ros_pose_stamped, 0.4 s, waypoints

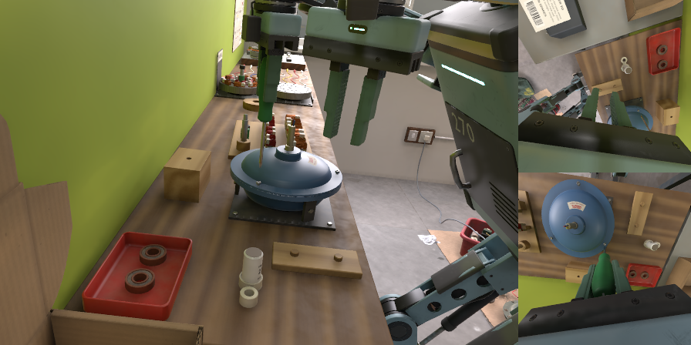R 494 53 242, 0 0 -100, -34 94 0, 27. L 399 268 258, 1 -1 -100, 87 -50 1, 22. Base. Camera 484 689 387, 1 -91 -42, -99 -5 9
right_pose: {position: {x: 0.4936, y: 0.0533, z: 0.2423}, orientation: {x: 0.171, y: -0.985, z: -0.001, w: 0.001}}
right_gripper: {position: 0.0269}
left_pose: {position: {x: 0.3989, y: 0.2676, z: 0.2580}, orientation: {x: 0.866, y: 0.500, z: 0.002, w: 0.006}}
left_gripper: {position: 0.0217}
base: {forward: 0.0000, left: 0.0000, turn_left: 0.000}

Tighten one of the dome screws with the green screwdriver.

right_pose: {position: {x: 0.4936, y: 0.0531, z: 0.2189}, orientation: {x: 0.153, y: -0.988, z: -0.001, w: 0.001}}
right_gripper: {position: 0.0000}
left_pose: {position: {x: 0.3988, y: 0.2676, z: 0.2580}, orientation: {x: 0.866, y: 0.500, z: 0.002, w: 0.006}}
